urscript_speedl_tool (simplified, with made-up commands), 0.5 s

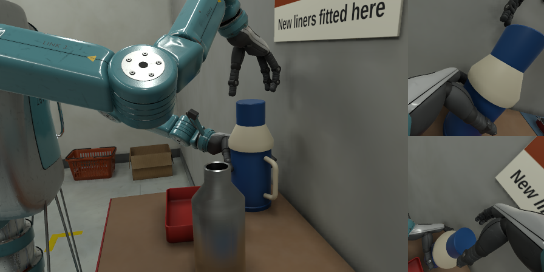R 105 97 738, 0 100 0, 86 0 51, 90, tips 15 -6 125, 21 99 125, 4 99 125. L 104 279 737, 34 34 -88, -93 0 -36, 96, tips 15 12 123, 21 -102 126, 4 -96 125. Base. Camera 379, -1 27 96, 100 4 0

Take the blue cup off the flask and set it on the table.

right: speedl(in_tool([-0.003, -0.008, 0.052, 0.00, 0.00, 0.00]), a=5)
right: rq_move(47)
right: set_thumb([0.000, 0.010, 0.001])
right: set_index([0.000, -0.015, 0.001])
right: set_middle([0.000, -0.015, 0.000])
left: speedl(in_tool([0.000, 0.000, 0.000, 0.00, 0.00, 0.00]), a=5)
left: rq_move(51)
left: set_thumb([0.002, -0.043, -0.004])
left: set_index([-0.001, 0.027, 0.001])
left: set_middle([0.000, 0.018, -0.004])
set_base([0.000, 0.000, 0.000])
